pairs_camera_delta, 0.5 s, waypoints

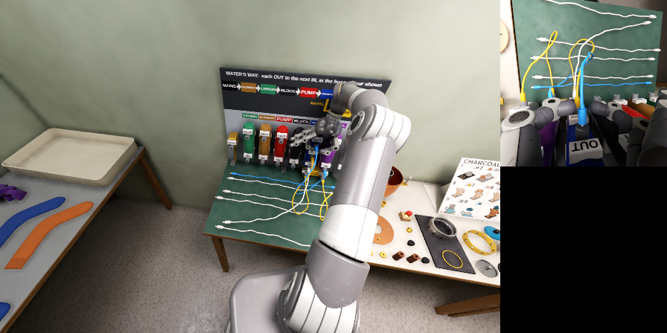R 313 -71 953, -21 77 61, -96 -29 3, 23, tips 0 -25 158, 30 125 157, 0 22 160, -30 124 157. Base. Head -8 48. Camera 1711, 0 -67 -74

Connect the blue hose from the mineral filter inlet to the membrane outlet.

position x=+1 y=+1 z=+2 rotation rx=+7.3 ry=+1.1 rz=-0.3 grip=-2 thumb thumb_x=+0 thumb_y=+1 thumb_z=+0 index index_x=+0 index_y=+0 index_z=+0 middle middle_x=+0 middle_y=-1 middle_z=+0 ring ring_x=+0 ring_y=+0 ring_z=+0 | base forward=+0 left=+0 turn_left=+0.0
